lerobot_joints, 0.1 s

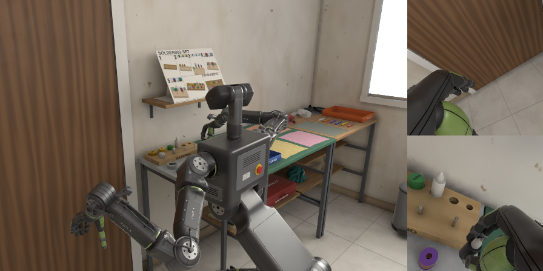R joints 112 80 -108 107 -106 54 -131, 507 -382 77, 12 20 -97, 98 -21 8, 18, tips 15 30 125, 24 63 126, 6 63 125, -10 42 58, -22 41 52. L joints -48 42 94 114 90 -98 -24, 155 569 65, 0 0 -100, -100 0 0, 96, tips 15 12 123, 21 -106 124, 4 -106 125, -13 -107 122, -28 -104 102. Torso joints 263. Base. Camera -716 1004 711, 63 -71 -31, -75 -67 0
{"right_j1.pos": 111.6, "right_j2.pos": 80.0, "right_j3.pos": -107.7, "right_j4.pos": 107.4, "right_j5.pos": -105.6, "right_j6.pos": 53.6, "right_j7.pos": -131.0, "right_grip.pos": 18, "right_thumb_x.pos": 15.4, "right_thumb_y.pos": 30.3, "right_thumb_z.pos": 124.6, "right_index_x.pos": 23.6, "right_index_y.pos": 62.9, "right_index_z.pos": 125.6, "right_middle_x.pos": 6.3, "right_middle_y.pos": 62.8, "right_middle_z.pos": 125.4, "right_ring_x.pos": -9.8, "right_ring_y.pos": 41.8, "right_ring_z.pos": 57.9, "right_little_x.pos": -21.6, "right_little_y.pos": 40.8, "right_little_z.pos": 52.3, "left_j1.pos": -48.2, "left_j2.pos": 41.9, "left_j3.pos": 94.1, "left_j4.pos": 113.9, "left_j5.pos": 89.7, "left_j6.pos": -98.2, "left_j7.pos": -24.4, "left_grip.pos": 100, "left_thumb_x.pos": 15.0, "left_thumb_y.pos": 12.0, "left_thumb_z.pos": 123.1, "left_index_x.pos": 21.1, "left_index_y.pos": -105.6, "left_index_z.pos": 124.2, "left_middle_x.pos": 4.0, "left_middle_y.pos": -106.2, "left_middle_z.pos": 125.3, "left_ring_x.pos": -12.6, "left_ring_y.pos": -106.9, "left_ring_z.pos": 121.5, "left_little_x.pos": -28.1, "left_little_y.pos": -104.4, "left_little_z.pos": 102.2, "t1.pos": 262.7, "forward.pos": 0.0, "left.pos": 0.0, "turn_left.pos": 0.0}

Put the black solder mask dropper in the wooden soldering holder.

{"right_j1.pos": 109.7, "right_j2.pos": 75.8, "right_j3.pos": -107.3, "right_j4.pos": 102.7, "right_j5.pos": -106.4, "right_j6.pos": 50.6, "right_j7.pos": -130.6, "right_grip.pos": 3, "right_thumb_x.pos": 16.2, "right_thumb_y.pos": 38.7, "right_thumb_z.pos": 122.6, "right_index_x.pos": 22.7, "right_index_y.pos": 57.9, "right_index_z.pos": 124.2, "right_middle_x.pos": 6.3, "right_middle_y.pos": 59.3, "right_middle_z.pos": 124.3, "right_ring_x.pos": -9.9, "right_ring_y.pos": 41.9, "right_ring_z.pos": 57.7, "right_little_x.pos": -21.1, "right_little_y.pos": 40.6, "right_little_z.pos": 52.8, "left_j1.pos": -48.2, "left_j2.pos": 41.9, "left_j3.pos": 94.2, "left_j4.pos": 113.9, "left_j5.pos": 89.7, "left_j6.pos": -98.2, "left_j7.pos": -24.4, "left_grip.pos": 100, "left_thumb_x.pos": 15.0, "left_thumb_y.pos": 11.9, "left_thumb_z.pos": 123.1, "left_index_x.pos": 21.1, "left_index_y.pos": -105.6, "left_index_z.pos": 124.2, "left_middle_x.pos": 4.0, "left_middle_y.pos": -106.2, "left_middle_z.pos": 125.3, "left_ring_x.pos": -12.6, "left_ring_y.pos": -106.9, "left_ring_z.pos": 121.5, "left_little_x.pos": -28.1, "left_little_y.pos": -104.4, "left_little_z.pos": 102.2, "t1.pos": 262.6, "forward.pos": 0.0, "left.pos": 0.0, "turn_left.pos": 0.0}
